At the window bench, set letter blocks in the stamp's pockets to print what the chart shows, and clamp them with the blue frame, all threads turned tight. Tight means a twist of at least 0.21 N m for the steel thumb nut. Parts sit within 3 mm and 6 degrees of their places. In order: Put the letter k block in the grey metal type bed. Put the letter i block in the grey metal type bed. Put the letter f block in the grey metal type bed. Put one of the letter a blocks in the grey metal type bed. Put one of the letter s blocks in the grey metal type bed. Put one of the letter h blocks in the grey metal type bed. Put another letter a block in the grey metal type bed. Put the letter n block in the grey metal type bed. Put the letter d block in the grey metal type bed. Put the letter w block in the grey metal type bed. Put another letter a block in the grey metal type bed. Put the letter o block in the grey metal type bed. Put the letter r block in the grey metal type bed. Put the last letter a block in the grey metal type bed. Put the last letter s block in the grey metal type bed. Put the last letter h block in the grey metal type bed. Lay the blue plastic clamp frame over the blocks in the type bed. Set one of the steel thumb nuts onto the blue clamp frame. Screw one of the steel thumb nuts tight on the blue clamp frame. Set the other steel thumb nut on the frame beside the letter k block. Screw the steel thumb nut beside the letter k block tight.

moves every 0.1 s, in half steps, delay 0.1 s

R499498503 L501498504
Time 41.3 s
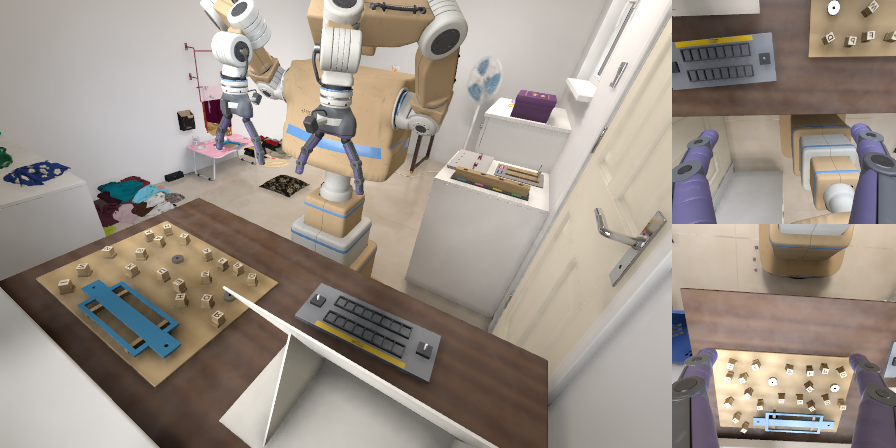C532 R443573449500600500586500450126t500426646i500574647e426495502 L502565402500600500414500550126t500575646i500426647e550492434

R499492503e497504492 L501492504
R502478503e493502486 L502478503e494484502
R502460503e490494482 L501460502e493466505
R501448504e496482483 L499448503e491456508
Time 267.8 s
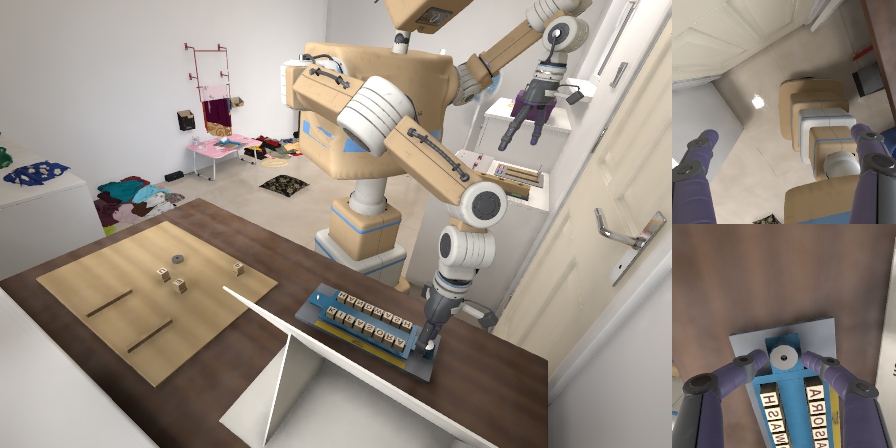C532 R557625350500600500436500423033t500475646i500525646e517526375 L623549446500600500416500446126t500575646i500426647e645471497

hold
Rt500505500i500495500
R497498502500496500500
R497498502500492500500t500505500i500495500
Rt500499500i500495500
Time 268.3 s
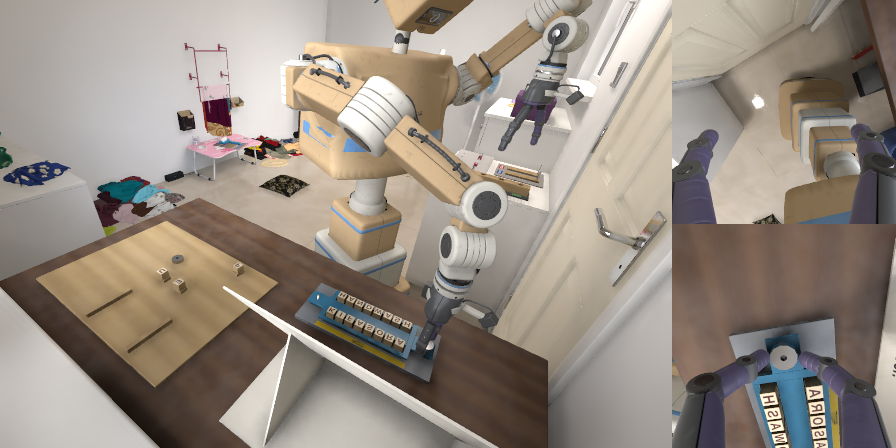C532 R557625350500600500436500423026t500478646i500521647e517526375 L623549446500600500416500446126t500575646i500426647e645471497

Ri500498500
Rt500513496i500484494
R499496503500504500500t500525490i500468484
R499496503500524500500t500532483i500458473
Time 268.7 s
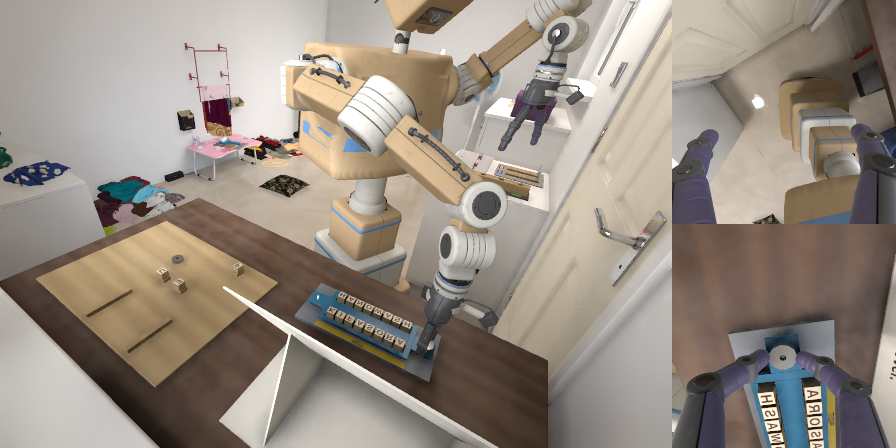C532 R557625350500600500438500421022t500480646i500518646e517525375 L623549446500600500416500446126t500575646i500426647e645471497

R498498501500548500500t500530484
R498504504500578500500t500523488i500464478
R498504504500604500500t500523487i500463477
R498504504500616500500i500463476
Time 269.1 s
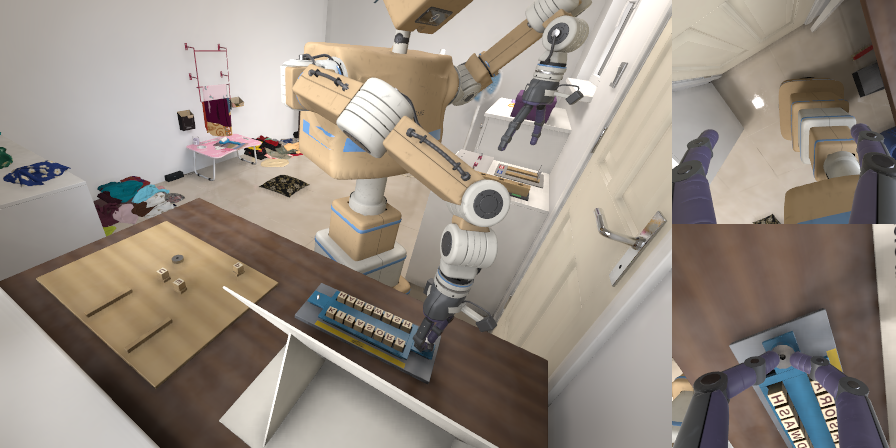C532 R557624350500600500417500444009t500488643i500513644e516527375 L623549446500600500416500446126t500575646i500426647e645471497

R499504503500618500500
R499504503499622498500
R499504503499620498500
R499504503499620498500
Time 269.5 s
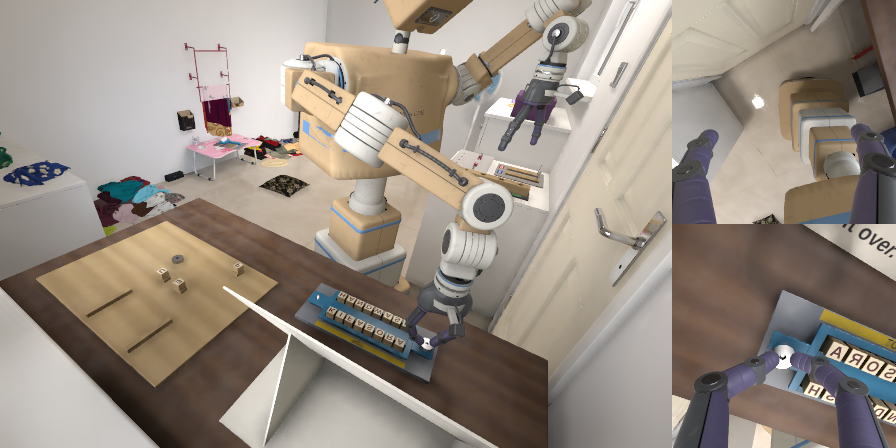C532 R557624350499600500403499524009t500487643i500514644e515531375 L623549446500600500416500446126t500575646i500426647e645472497

R499504503500620500500e506516505
R500504500499618498500
R500504500499618498500e504506502
R500504500499622498500e504502502
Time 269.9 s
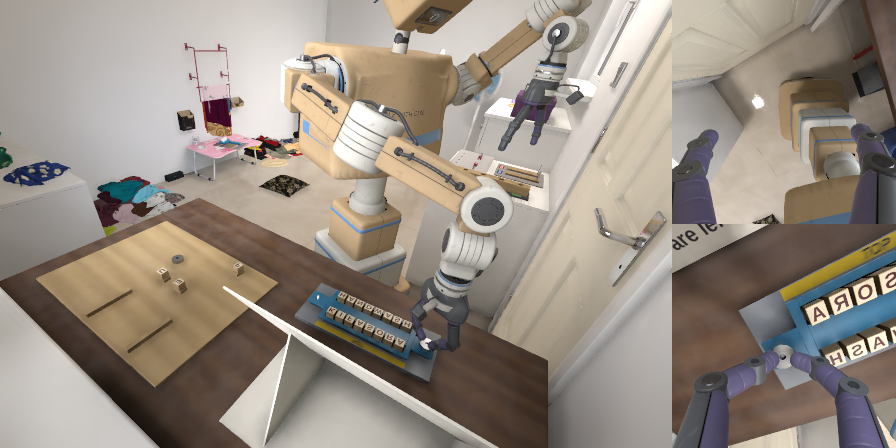C532 R557624350499600500462500593010t500487643i500514644e515534375 L623549446500600500416500446126t500575646i500426647e645471497

R500504500500620500500
R499504498500620500500e503506505
R497504499497620499500e500502500
R497504499497622499500e502500499
